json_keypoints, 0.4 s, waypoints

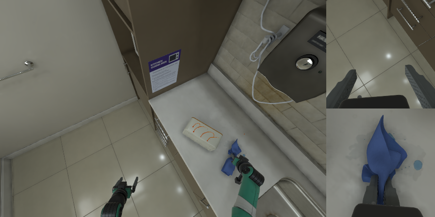R 319 -448 18, 41 -23 -88, -49 -87 0, 8. L 205 200 16, 39 0 -92, 0 -100 0, 80. Base. Camera 262 -1 840, 44 -1 -90, -2 -100 0
{"right": {"points": [269.7, -420.2, 123.7, 326.0, -435.3, 17.9, 312.4, -459.7, 17.8]}, "left": {"points": [158.0, 199.9, 126.8, 204.8, 149.5, 16.5, 205.1, 249.5, 16.3]}, "base": [0.0, 0.0, 0.000]}

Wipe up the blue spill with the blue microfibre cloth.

{"right": {"points": [247.7, -440.8, 121.1, 301.4, -459.9, 14.8, 288.8, -480.4, 14.8]}, "left": {"points": [157.5, 200.0, 127.0, 204.3, 149.7, 16.7, 204.6, 249.7, 16.5]}}
